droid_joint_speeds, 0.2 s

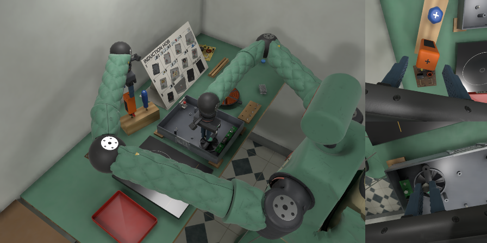R joints 89 33 -89 130 -91 91 1, 528 -7 121, -1 0 -100, 99 11 -1, 13. L joints 106 28 -100 81 -76 89 -50, 898 101 252, -1 0 -100, -98 21 0, 64. Torso joints 586. Base. Camera 1 787 1289, 42 -51 -75, -76 -64 0

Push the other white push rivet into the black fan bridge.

[-0.16, -0.10, -0.13, -0.06, -0.24, -0.07, 0.04, 1.00, 0.00, 0.00, 0.00, 0.01, 0.00, 0.00, 0.00, 0.42, 0.000, 0.000, 0.000, 0.00]
